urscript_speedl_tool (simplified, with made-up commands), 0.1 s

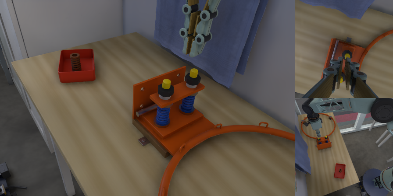R 115 234 495, 0 100 0, 70 0 -71, 7. Camera 465, 3 62 78, 100 -5 0

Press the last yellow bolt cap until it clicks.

speedl(in_tool([-0.055, -0.068, -0.104, -0.03, 0.02, 0.00]), a=5)
rq_move(188)
